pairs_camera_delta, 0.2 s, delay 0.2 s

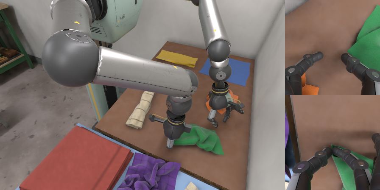R 113 189 675, 1 72 70, 32 -66 68, 0, tips 0 -9 146, 23 77 145, 0 7 148, -23 87 141. L 336 115 729, 22 86 47, -88 38 -29, 32, tips 0 25 145, 23 -103 129, 0 -25 147, -23 -102 129. Base. Camera 1429, -2 -71 -70

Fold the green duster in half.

R: position x=-1 y=+0 z=+0 rotation rx=+0.0 ry=+0.0 rz=+0.0 thumb thumb_x=+0 thumb_y=+15 thumb_z=-7 index index_x=+0 index_y=+0 index_z=+0 middle middle_x=+0 middle_y=-21 middle_z=-11 ring ring_x=+0 ring_y=+0 ring_z=+0 | L: position x=-21 y=+2 z=-19 rotation rx=+4.2 ry=-1.2 rz=+1.0 grip=+1 thumb thumb_x=+0 thumb_y=+1 thumb_z=+0 index index_x=+0 index_y=+0 index_z=+0 middle middle_x=+0 middle_y=+0 middle_z=+0 ring ring_x=+0 ring_y=+0 ring_z=+0 | base forward=+0 left=+0 turn_left=+0.0
